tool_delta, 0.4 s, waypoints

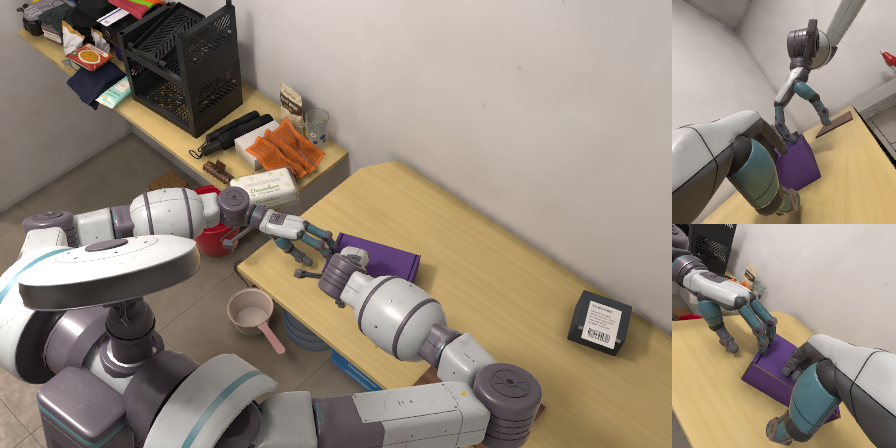R 74 1503 1038, 2 100 6, 34 -6 94, 76, tips 21 10 153, 30 106 154, 6 107 154. L -3 1531 1145, 67 71 -24, -67 71 23, 61, tips 21 -17 153, 30 -99 155, 6 -99 154. Base. Camera 2486, 2 77 63, 100 -3 0

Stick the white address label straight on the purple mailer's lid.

R500500504503500500499t500501500i500500500m501499500 L500508509500499499488t500500500i500502500m500502500 B500500500
